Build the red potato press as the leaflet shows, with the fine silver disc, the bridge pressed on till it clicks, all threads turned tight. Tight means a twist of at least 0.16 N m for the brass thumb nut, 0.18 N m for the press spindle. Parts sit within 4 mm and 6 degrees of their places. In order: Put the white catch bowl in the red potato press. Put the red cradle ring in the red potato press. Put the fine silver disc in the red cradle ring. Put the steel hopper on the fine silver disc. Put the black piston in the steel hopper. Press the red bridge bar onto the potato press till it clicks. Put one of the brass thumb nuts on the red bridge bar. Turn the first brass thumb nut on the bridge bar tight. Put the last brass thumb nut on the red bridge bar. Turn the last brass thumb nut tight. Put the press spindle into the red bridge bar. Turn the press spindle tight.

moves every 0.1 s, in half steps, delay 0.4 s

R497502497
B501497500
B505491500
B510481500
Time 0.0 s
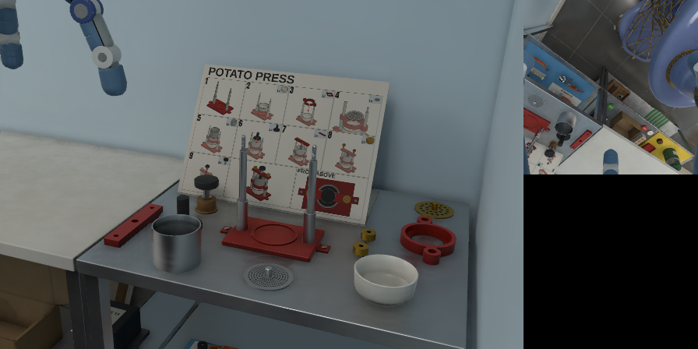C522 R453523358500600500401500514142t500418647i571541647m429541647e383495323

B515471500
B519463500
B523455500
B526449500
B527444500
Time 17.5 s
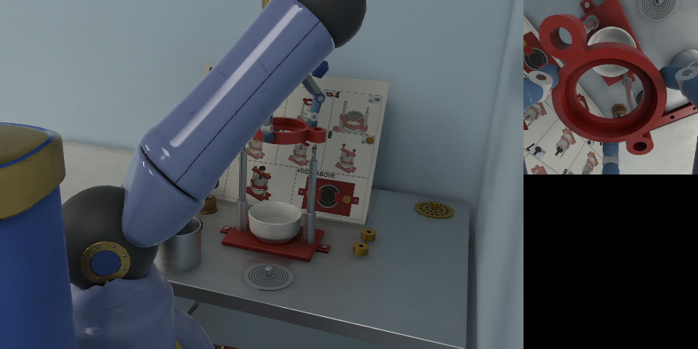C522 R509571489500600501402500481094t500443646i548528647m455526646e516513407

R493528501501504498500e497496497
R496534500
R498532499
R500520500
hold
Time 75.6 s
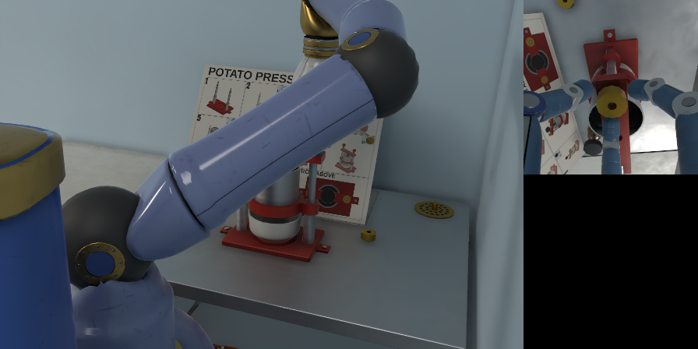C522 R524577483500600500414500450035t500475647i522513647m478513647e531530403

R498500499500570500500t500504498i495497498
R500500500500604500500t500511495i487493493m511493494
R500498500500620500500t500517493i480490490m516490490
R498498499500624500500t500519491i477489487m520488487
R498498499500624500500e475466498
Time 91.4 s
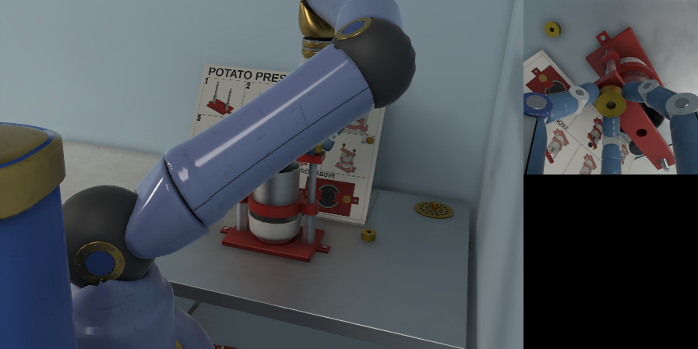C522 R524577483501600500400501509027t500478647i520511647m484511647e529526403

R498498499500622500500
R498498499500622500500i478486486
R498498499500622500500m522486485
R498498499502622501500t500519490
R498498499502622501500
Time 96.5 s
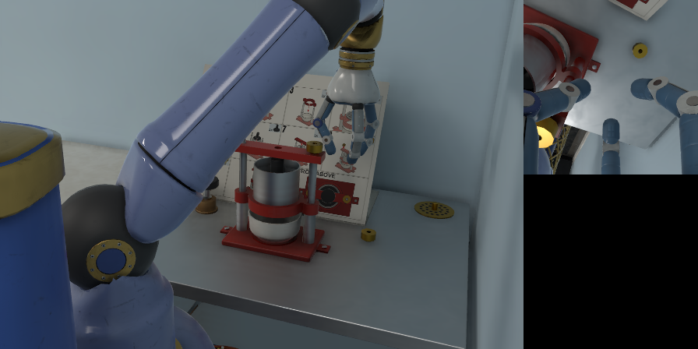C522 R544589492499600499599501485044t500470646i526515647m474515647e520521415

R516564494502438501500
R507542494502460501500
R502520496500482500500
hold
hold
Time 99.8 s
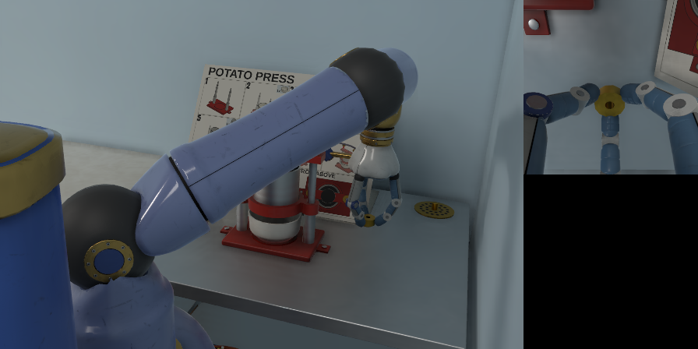C522 R550609494500600501569499572022t500480646i516509646m483509646e529535416

R445440510497390501500
R446444509498390499500
R445448506500390500500
R446450502499390502500
R445452500497390501500
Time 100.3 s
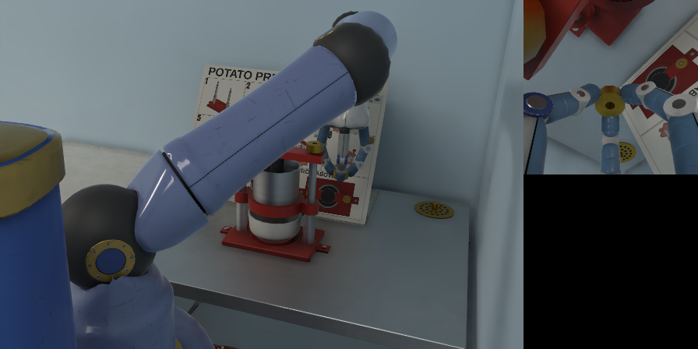C522 R535590499500600500485500599022t500480646i516509646m483509646e526530417

R441456500497390501500
R438462496500390500500
R437466494500388500500
R434472490499390502500
R431480489497390501500
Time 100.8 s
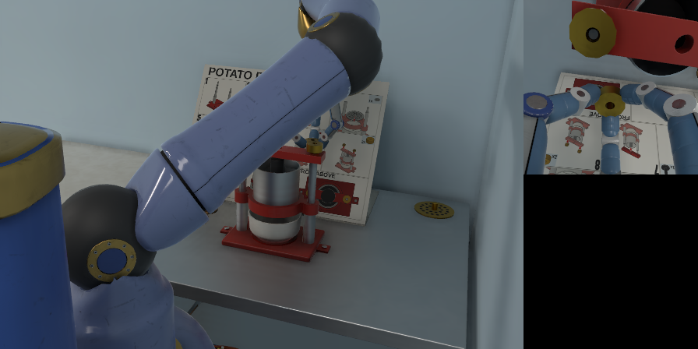C522 R520577499500600500409500541022t500480646i516509646m483509646e524528419

R430488486498394499500
R430494484500402500500t500515493i482488489e494494499
R441498485499422502500e494492499
R456498487499444502500
R476498494499470502500
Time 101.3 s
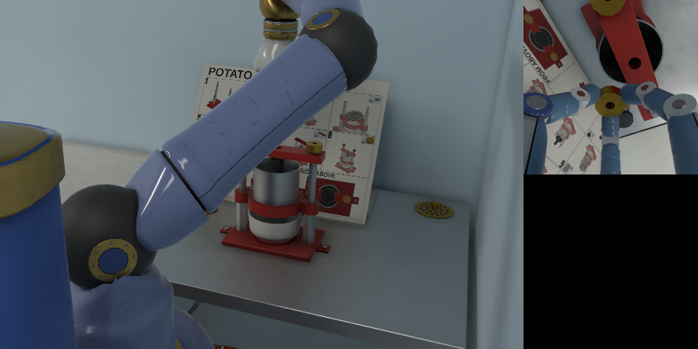C522 R505571497501600500411501454022t500480646i516509646m483509646e523528420

R492500499
hold
hold
hold
R501504498
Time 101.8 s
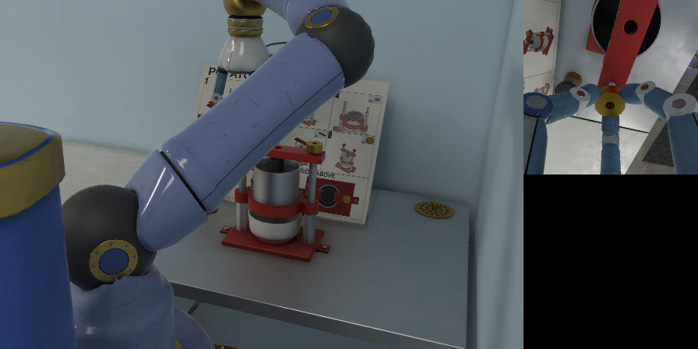C522 R493571494500600500447501415022t500480646i516509646m484509646e522527420

R502508496
R502510496
R501510498
R500512500
R500512500
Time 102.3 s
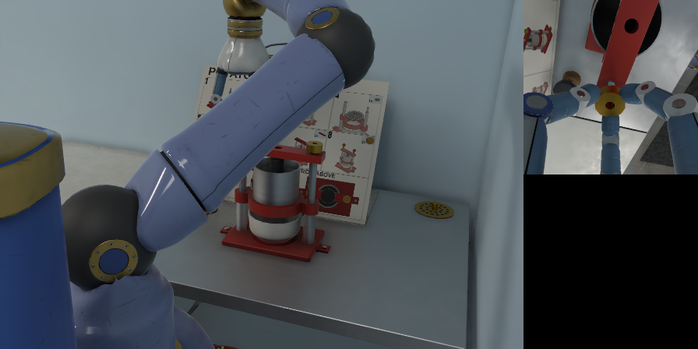C522 R493572494500600500446500416022t500480646i516509646m484509646e523527420

R500510500
R500510500
R500508500500530500500
R498504499500574500500
R500502500500604500500
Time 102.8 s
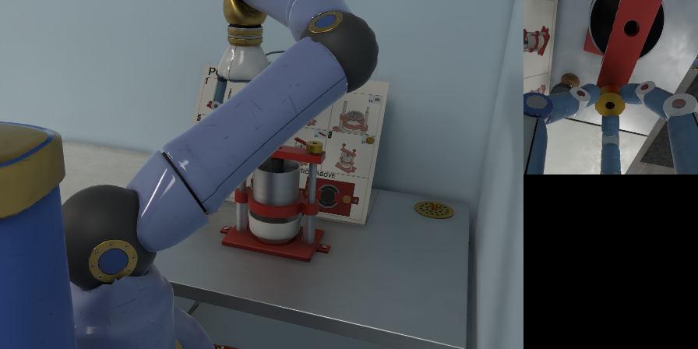C522 R493575494500600500446500416022t500480646i516509646m484509646e523528419

R500502500500614500500
R500500500500616500500e478468490
R498500499500616500500m518488489
R498502499500616500500
R500500500500614500500
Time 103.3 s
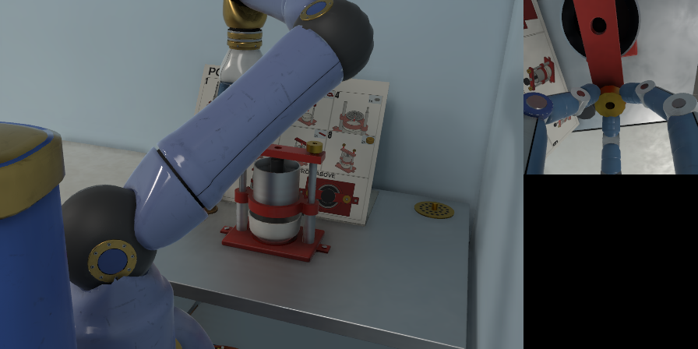C522 R493576494500600500403500475022t500480646i517508646m484510646e520522417

R500500500500614500500
R500502500500614500500
R499502497500616500500
R498500499500616500500
R500500500500616500500
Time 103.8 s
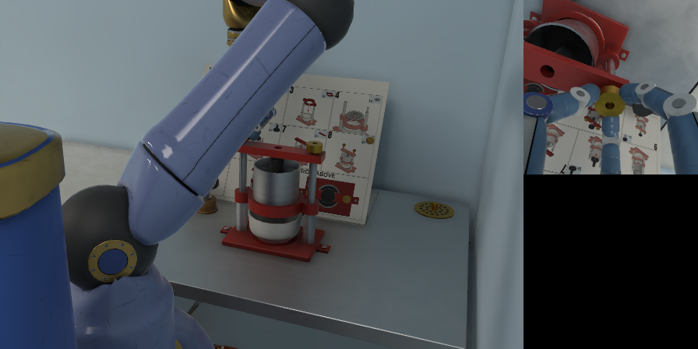C522 R493576494500600500429500571022t500480646i516508646m484509646e513514415

R500502500501614498500
R498502499501614498500
R498500499500614500500
R501500498500616500500
R498502499500616500500i481489489m518487489
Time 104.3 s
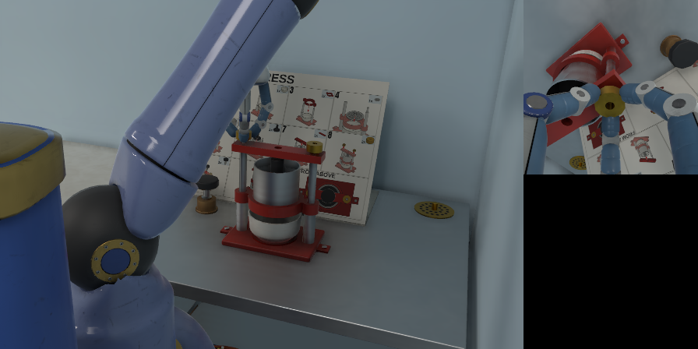C522 R493576494500600500525500597022t500480646i516509646m484510646e503506414

R498502499501614498500e464482502
R501502498501614498500e476488500
R499500497501614498500e492496499
R499500497500616500500
R499502497500616500500e500500500
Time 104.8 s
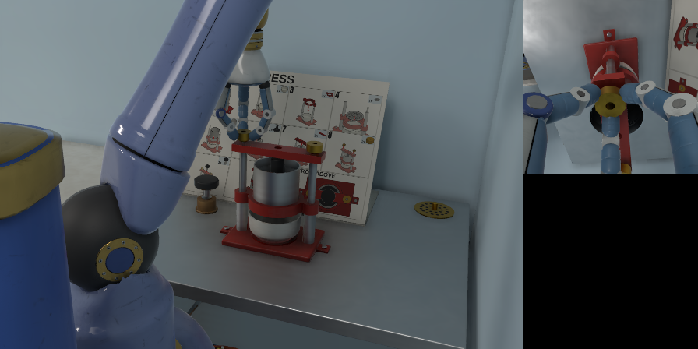C522 R494576494500600500593500537022t500480646i516509646m484509646e495501414

R498502499500614500500
R499502497500614500500
R498500499499614497500e488496501
R498502499499598497500
R498502499500572500500
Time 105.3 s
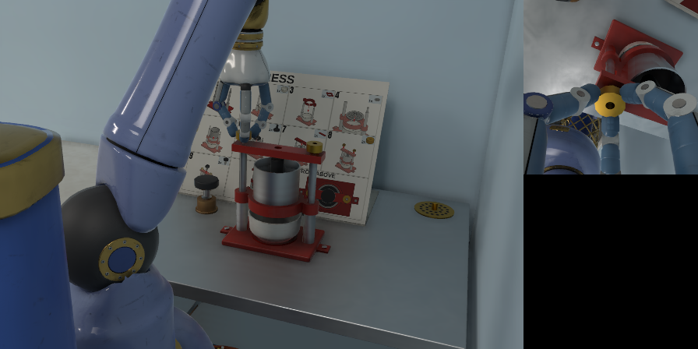C522 R494576494499600500579500439022t500480646i516509646m483509646e493500414

R498502499500554500500e470490504
R499502497500544500500e446484509
R501500498500528500500e451486507
hold
hold
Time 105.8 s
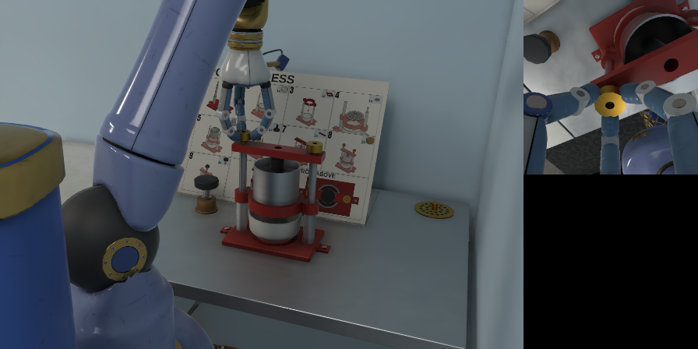C522 R494576494500600500509500400022t500480646i516509646m483509646e489499414

hold
R501500498500494500500t500510496i488494494m511493494
R501500498500486500500t500502499i498499499m502499499
R501500498500472500500t500499500i501500500m500501500e519504497
R498502499498454499500t500499500i502500500m500501500e537510497
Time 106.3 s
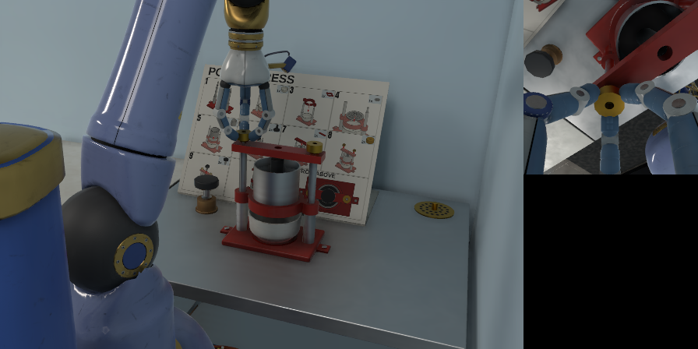C522 R494576494500600500501500400022t500480646i516508646m483509646e483497415

R500502500500422500500t500499500i502500500m499502500e560518494
R500500500499394502500t500498500i502501500m498502500
R500498500501380503500t500496500i503501500m497502500
R499498502500376500500t500497499
R500498500500376500500t500499500i503502500m497502500
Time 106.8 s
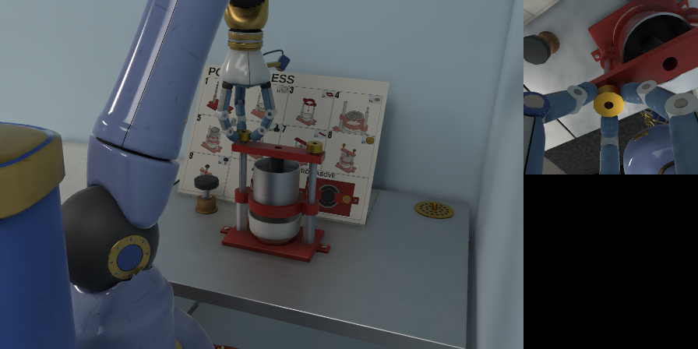C522 R494576494500600500545500411028t500477647i519510647m481510646e490499414

R502500501499376502500t500501500m498501500
R500500500499378502500m499501500
R500500500499378502500t500499500i501501500m499501500
R500500500500376500500t500499500
R500500500500376500500
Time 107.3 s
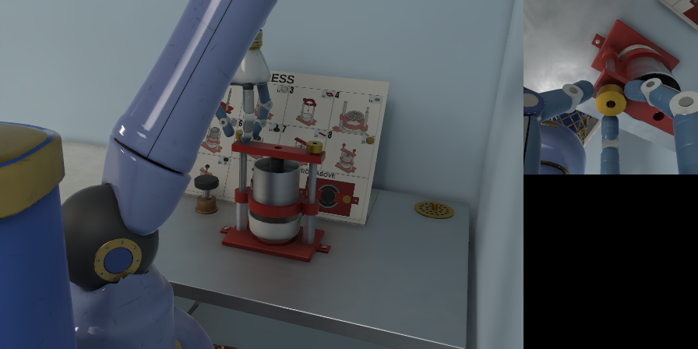C522 R494576494500600500599500490035t500474646i522512646m478512646e501504413

R500500500499376502500i500501500e532528506
R500502500499376502500
R500502500500378500500
R500500500500378500500
R500500500500376500500
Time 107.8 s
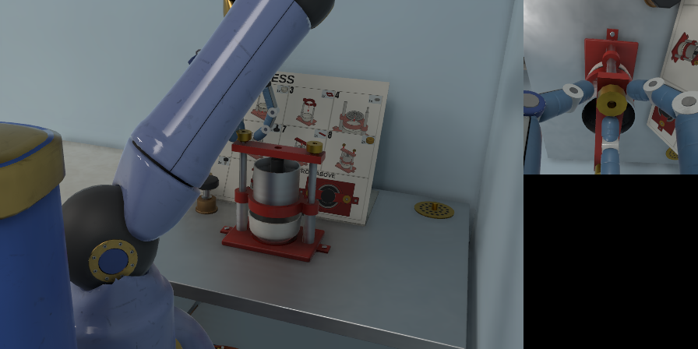C522 R494576494500600500553500585036t500474646i523513647m477513646e511511414

R500500500500376500500
R500500500500376500500e529544518
R500500500498376499500
R499502502498376499500
R497500501500378500500
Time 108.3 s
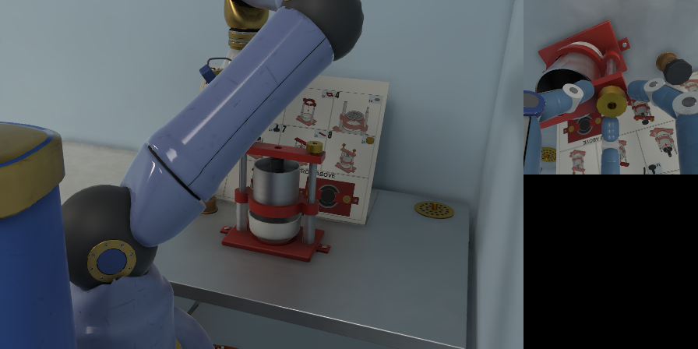C522 R494576494500600501438499578037t500474646i523513647m477513646e519520416

R498500499500376500500
R501500498500376500500e507518508
R500500500500376500500e498498499
R500500500500386500500
R500500500500426500500
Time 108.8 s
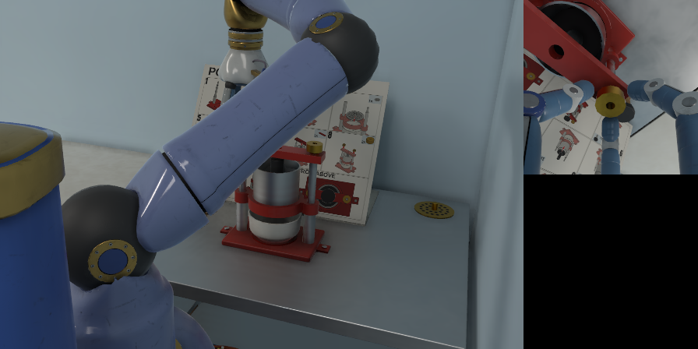C522 R493576494500600500401500490037t500474646i523513647m477513646e524530420

R502500501500470500500
hold
hold
hold
hold
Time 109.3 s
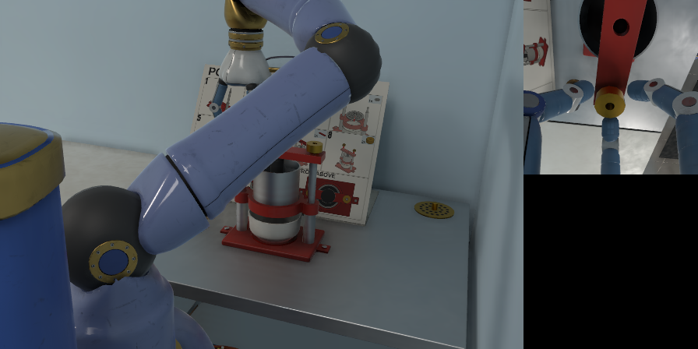C522 R494576494500600500437500423037t500474646i523513647m477513646e525532421

R497502501500518500500t500505500i496497500m504498500
R497502503500534500500
R497500501501532498500t500505500i496497500m504498500
R500500500501524498500t500505500i496498500m504498500
R500500500500526500500t500505500i495498500m504498500
R500500500500538500500t500499500i499500500m504498500
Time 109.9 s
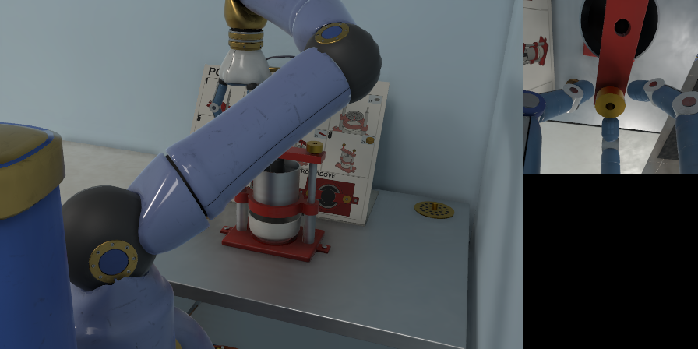C522 R493576494500600500428500431031t500477647i520512647m479512646e524531420

R500500500502570501500t500502499i498499499m501499499
R500500500502604501500t500508497i490495495m508495496
R500500500500620500500t500515493i482491490m514490491
R500498500500624500500t500518491i478488487m519487488e476464489
R498498499500624500500t500517492i479488488
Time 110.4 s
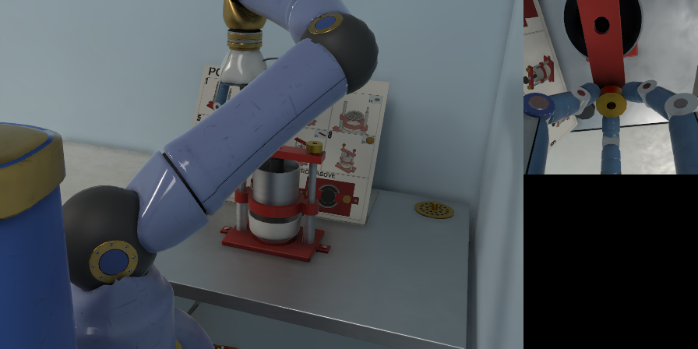C522 R493576494500600500408500461026t500479647i519510647m483511647e522527419

R498498499502624501500m518488489
R498498499502622501500
R500498500500622500500
R500498500500624500500
R498498499502624501500
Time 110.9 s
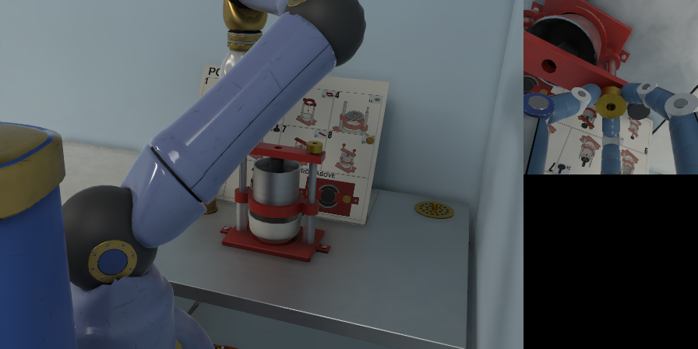C522 R493577494500600500424500565022t500481646i517509646m484509646e516517416

R498498499502624501500
R498498499500622500500
R498498499500622500500
R500498500501624498500
R500498500501624498500
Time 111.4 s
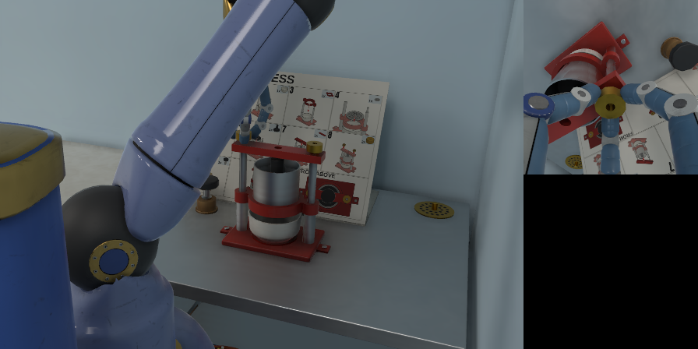C522 R493577494500600500524500597022t500481646i516510646m483509646e506508414

R498498499500624500500
R498498499502622501500i482487489m520489489
R500498500501622498500
R498498499501624498500e491496500
R500498500500624500500
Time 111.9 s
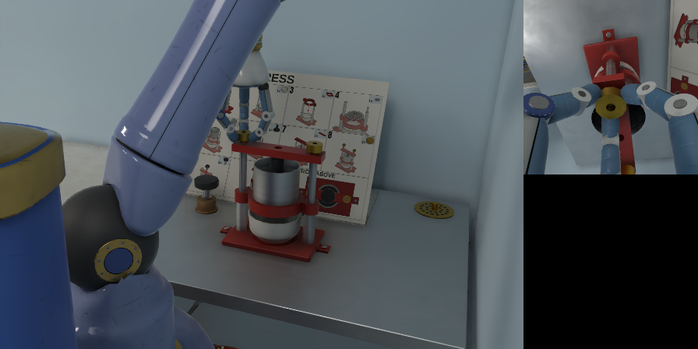C522 R493577494500600500595500532022t500481646i516510646m483510646e497502414

R500498500500622500500i480488488m518487489
R498498499501618498500
R500498500501592498500
R500498500500564500500
R498498499500550500500e478492505
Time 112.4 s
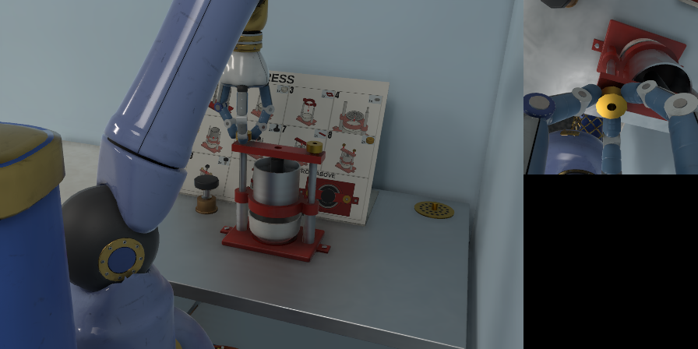C522 R493577494500600500562500422022t500481646i518509646m484510646e492500414

R498498499500542500500t500511495i486491493m512491493e453486507
R501498498500526500500e456488506
R501498498500512500500t500513494i484490491m514490492
Rt500515493i481489490m516489491
R501498498t500512494i485492492m512491493
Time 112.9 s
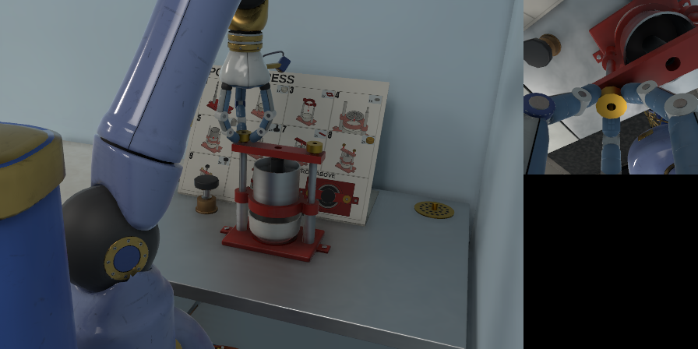C522 R493577494500600500506500400022t500481646i517509646m484510646e485498415

hold
hold
Ri486492493
hold
R499496497
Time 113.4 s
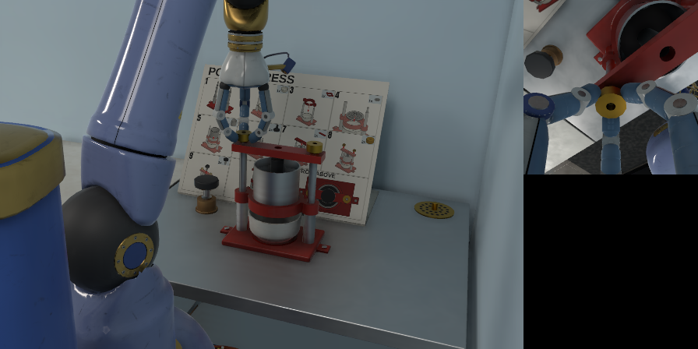C522 R493577494500600500500500400023t500480647i517509646m483509646e483497415

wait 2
R499496497500494500500t500510496i489494495m510494495
R501494498500486500500t500503499i497498499m503498499
R501496498500472500500t500499500i501500500m500501500e520504496
R498498499500454500500t500499500i501500500m499501500e536508494
R500500500500422500500t500498499i502501499m499502499e559518491
R500498500500394500500t500498499i502501499m498502499
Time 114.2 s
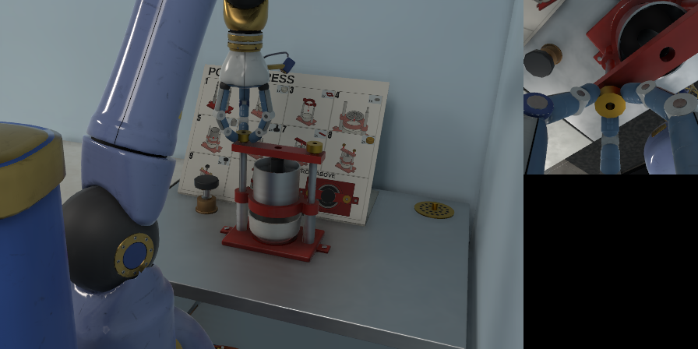C522 R494576494500600500507500400024t500479647i517510647m482509647e483497415

R502498501501380503500t500496499i504502499m496503500
R500500500501378503500t500497500i504502500
R500500500500376500500m497502501
R500500500500376500500
R500500500500376500500
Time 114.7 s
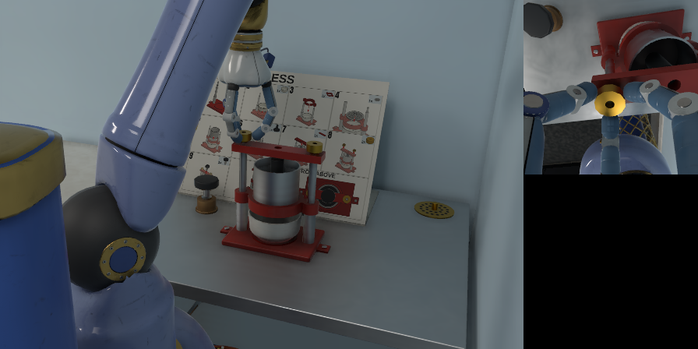C522 R493576494500600501579501438032t500475646i521512646m480512646e494501413

R502500501500376500500
R500500500500378500500
R500500500500378500500
R500500500500376500500e532528506
R500500500500376500500
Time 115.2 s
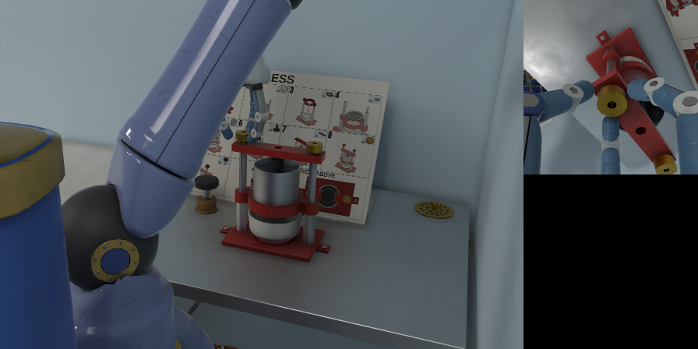C522 R493576494500600501594500534036t500474646i523513646m478513646e505506413

R500502500500376500500
R500502500498376499500
R500500500500378500500
R500500500500376500500
R500500500500376500500
